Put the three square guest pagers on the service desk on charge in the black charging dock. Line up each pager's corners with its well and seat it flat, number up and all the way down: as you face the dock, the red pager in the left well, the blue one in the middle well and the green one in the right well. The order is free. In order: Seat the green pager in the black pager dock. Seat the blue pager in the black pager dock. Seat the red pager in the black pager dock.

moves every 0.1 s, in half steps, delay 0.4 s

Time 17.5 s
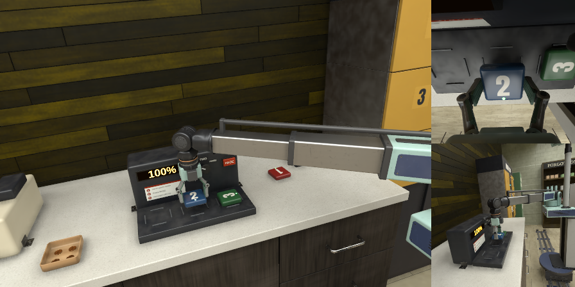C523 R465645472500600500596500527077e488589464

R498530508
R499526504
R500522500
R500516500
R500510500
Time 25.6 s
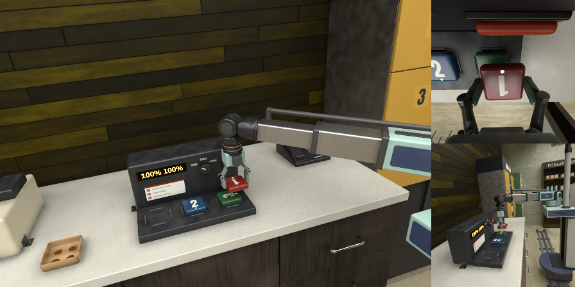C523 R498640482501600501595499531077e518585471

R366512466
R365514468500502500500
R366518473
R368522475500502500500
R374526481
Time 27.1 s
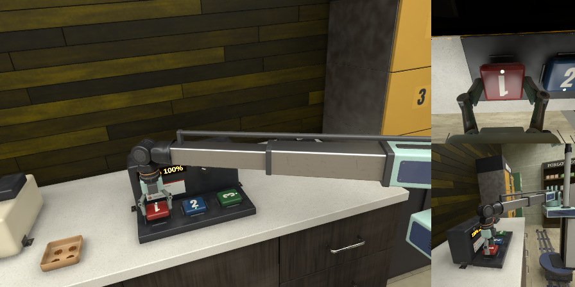C523 R431651466500600500596500528077e456594459

R500518500
R499524502
R499522502
R500516500
R500512500
hold
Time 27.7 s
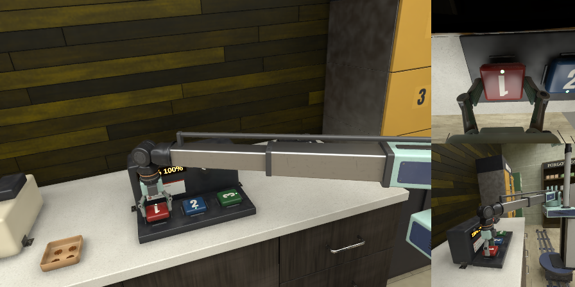C523 R431653466500600500596500528077e456596459

hold
R500502500
hold
hold
R500502500500500500518
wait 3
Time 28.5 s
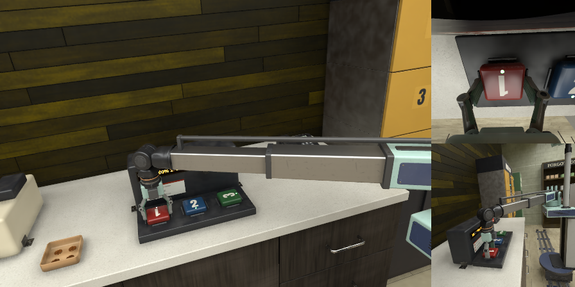C523 R431655466500600500596500528077e455598459

hold
hold
R500492500
R500476500
R502450494
R505426483
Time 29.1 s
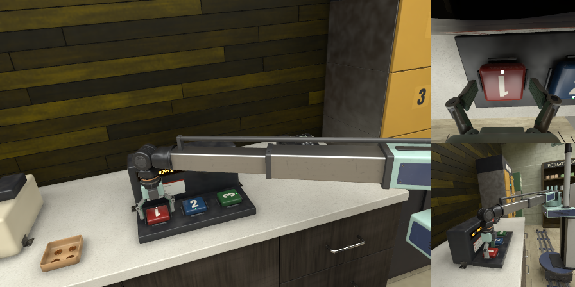C523 R431656466500600500596500528095e456599459

R509414471
R511416462
R511432462
R508450467
R506468479
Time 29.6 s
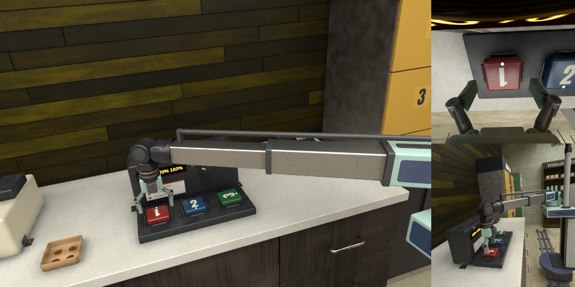C523 R432645464500600500596500528096e456589457

R503484488
hold
hold
hold
hold
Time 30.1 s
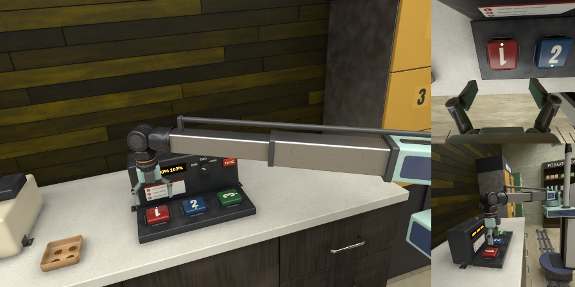C523 R434635458500600501596500528095e458580452

hold
hold
hold
hold
hold
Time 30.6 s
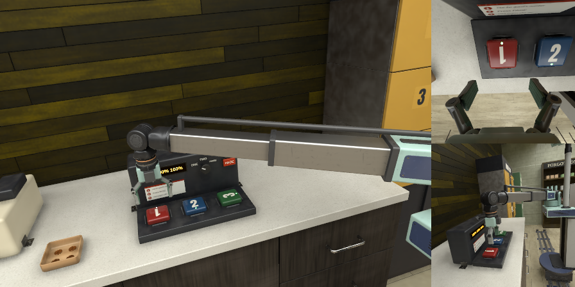C523 R434634458500600500596500528095e458580452

hold
hold
hold
hold
hold
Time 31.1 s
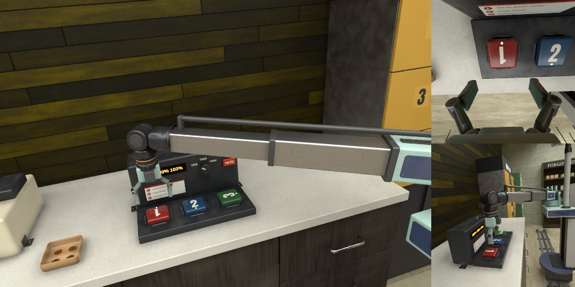C523 R434634458500600500596500528095e458580452

done
